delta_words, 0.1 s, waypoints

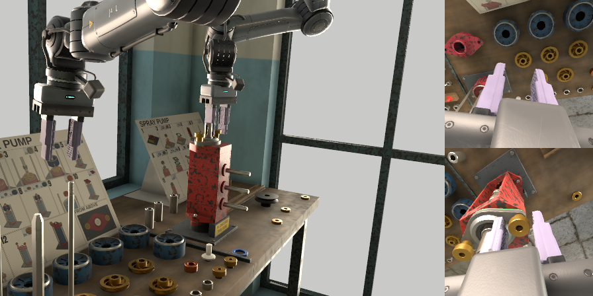R -5 171 1177, 0 100 0, 72 0 70, 36. L -291 176 783, -9 100 -1, 76 7 64, 36. Base. Camera 452, 1 18 98, 100 -7 0

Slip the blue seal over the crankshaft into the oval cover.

R right 1 up 15 near 2 tipaway 0 close 1 L right 0 B500499500
